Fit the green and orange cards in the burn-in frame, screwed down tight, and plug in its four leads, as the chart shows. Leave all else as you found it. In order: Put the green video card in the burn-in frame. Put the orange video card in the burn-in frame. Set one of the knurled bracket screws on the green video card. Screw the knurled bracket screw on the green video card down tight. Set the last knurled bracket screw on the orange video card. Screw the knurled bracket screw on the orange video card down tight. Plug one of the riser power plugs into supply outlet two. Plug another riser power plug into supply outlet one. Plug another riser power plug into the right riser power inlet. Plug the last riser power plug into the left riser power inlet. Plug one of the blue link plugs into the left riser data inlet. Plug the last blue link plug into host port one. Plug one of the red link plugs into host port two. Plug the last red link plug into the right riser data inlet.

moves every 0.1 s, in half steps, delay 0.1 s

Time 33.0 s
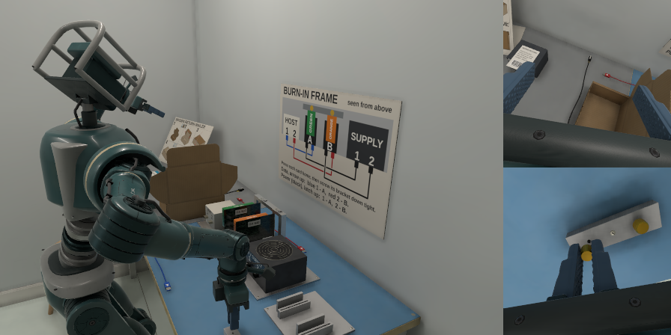C518 R488653426500600500530500405012e447565371 L401560621568551552561500421110e318592602

R512448571500470500500
R515454585498464502500
R515456587500464502500
R514458589500464500500
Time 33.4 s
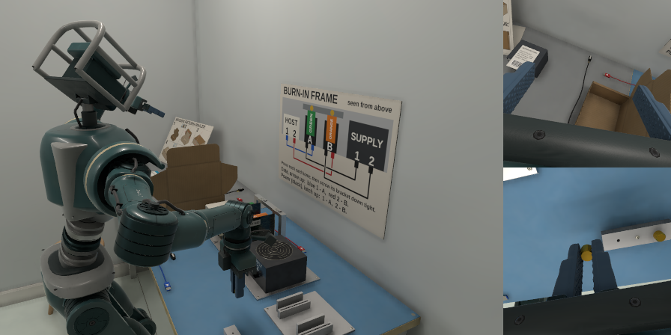C518 R491642443500600500553500415012e460569376 L401560621568551552561500421110e318592602

R514458589500464500500
R514462589500464500500
R516466589502464500500
R516470591502464500500
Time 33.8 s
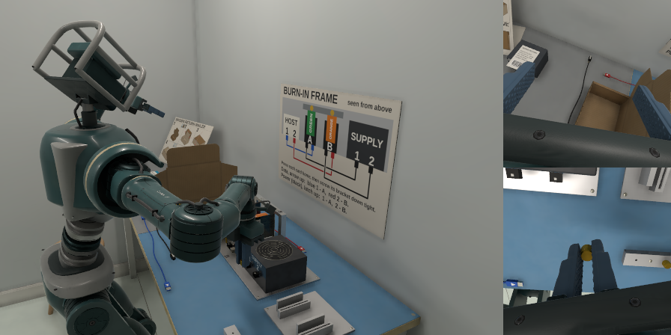C518 R494633465500600500576500435012e478574389 L401560621568551553561500421110e318592602

R514476593500462500500
R515482597500462500500
R515488597500464500500e560502592
R514490595500464500500e550498593
